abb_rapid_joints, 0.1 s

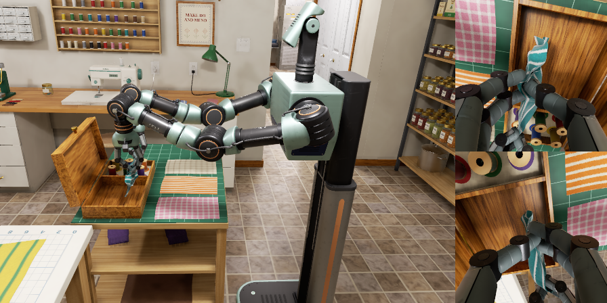R joints 67 -17 46 0 -113 -156, 657 -50 1019, -2 12 -99, -99 14 4, 0, tips 0 2 143, 12 5 145, -12 13 146. L joints 67 -17 46 -1 -113 -158, 656 52 1017, -2 -10 -99, 99 12 -3, 0, tips 0 2 144, 12 -13 145, -12 -10 146. Torso joints 699. Base. Camera 398 1207 1582, -7 -92 -40, -100 6 3
T_ROB_R: MoveAbsJ [66.8,-16.5,46.1,0.5,-113.0,-156.3], vmax, fine, tool0;
T_ROB_R: g_MoveTo 0.0;
T_ROB_R: Set_thumb [0.0,1.9,142.9];
T_ROB_R: Set_index [11.5,4.7,145.3];
T_ROB_R: Set_middle [-11.5,13.1,145.7];
T_ROB_L: MoveAbsJ [66.6,-16.8,46.2,-0.7,-113.1,-158.1], vmax, fine, tool0;
T_ROB_L: g_MoveTo 0.0;
T_ROB_L: Set_thumb [0.0,1.7,144.2];
T_ROB_L: Set_index [11.5,-13.3,144.6];
T_ROB_L: Set_middle [-11.5,-10.3,146.5];
Set_torso [699.4];
Set_base [0.0,0.0,0.0];

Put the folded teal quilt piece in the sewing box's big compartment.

T_ROB_R: MoveAbsJ [65.9,-16.5,46.8,0.2,-112.8,-156.5], vmax, fine, tool0;
T_ROB_R: Set_thumb [0.0,9.7,138.8];
T_ROB_R: Set_index [11.5,-1.3,142.8];
T_ROB_R: Set_middle [-11.5,5.1,142.7];
T_ROB_L: MoveAbsJ [66.1,-16.8,46.0,-0.7,-112.8,-158.1], vmax, fine, tool0;
T_ROB_L: Set_thumb [0.0,-8.0,139.1];
T_ROB_L: Set_index [11.5,-9.6,143.5];
T_ROB_L: Set_middle [-11.5,0.7,142.4];
Set_base [0.0,-0.1,0.0];
